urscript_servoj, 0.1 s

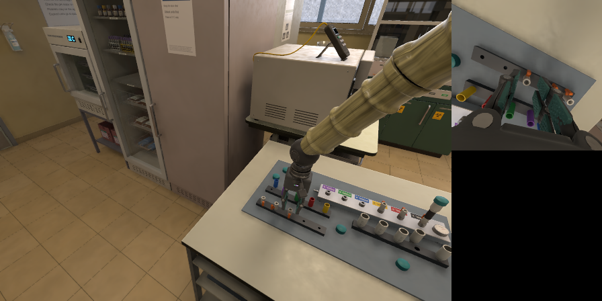R joints 136 10 16 111 -36 -32 53, 693 -160 79, 0 -1 -100, 28 96 -1, 36. Torso joints 655. Base. Camera 138 11 672, 82 11 -56, 13 -99 0
servoj([2.3807, 0.1804, 0.2722, 1.9413, -0.6351, -0.5660, 0.9170])
rq_move(173)
set_torso([0.655])
set_base([0.000, 0.000, 0.0000])

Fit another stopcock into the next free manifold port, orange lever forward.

servoj([2.3667, 0.1874, 0.2723, 1.9380, -0.6388, -0.5562, 0.9057])
set_base([0.000, 0.000, 0.0002])
